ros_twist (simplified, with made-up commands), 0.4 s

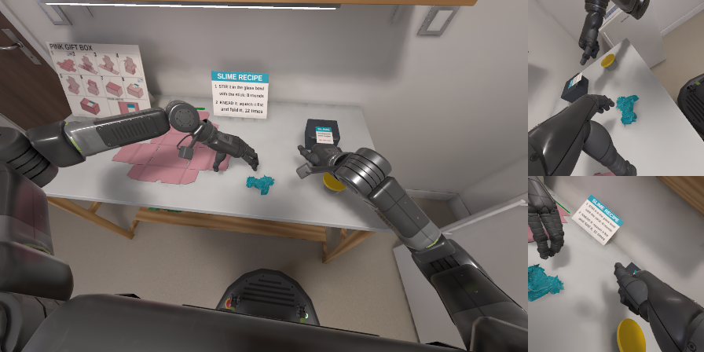R 457 -93 899, 19 10 -98, 96 18 20, 0, tips 54 100 78, 23 46 56, 5 45 53, -12 42 47, -29 44 50. L 451 151 875, -1 0 -100, -19 98 0, 96, tips 15 17 120, 21 -110 121, 4 -111 123, -13 -111 119, -27 -106 101. Base. Head 7 50. Camera 105 10 1332, 58 8 -81, 12 -99 -1

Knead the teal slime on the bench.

right_twist: {linear: {x: -0.005, y: -0.127, z: 0.032}, angular: {x: -0.17, y: 0.20, z: 0.14}}
right_gripper: {position: 0.000}
right_thumb: {thumb_x: 0.000, thumb_y: 0.000, thumb_z: 0.000}
right_index: {index_x: 0.000, index_y: 0.000, index_z: 0.000}
right_middle: {middle_x: 0.000, middle_y: 0.000, middle_z: 0.000}
right_ring: {ring_x: 0.000, ring_y: 0.000, ring_z: 0.000}
right_little: {little_x: 0.000, little_y: 0.000, little_z: 0.000}
left_twist: {linear: {x: -0.001, y: -0.165, z: -0.051}, angular: {x: 0.01, y: 0.00, z: -0.39}}
left_gripper: {position: 0.096}
left_thumb: {thumb_x: 0.000, thumb_y: 0.000, thumb_z: 0.000}
left_index: {index_x: 0.000, index_y: 0.000, index_z: 0.000}
left_middle: {middle_x: 0.000, middle_y: 0.000, middle_z: 0.000}
left_ring: {ring_x: 0.000, ring_y: 0.000, ring_z: 0.000}
left_little: {little_x: -0.001, little_y: -0.002, little_z: -0.002}
cmd_vel: {linear: {x: 0.000, y: 0.000}, angular: {z: 0.000}}
head: {pan: 0.00, tilt: 0.00}
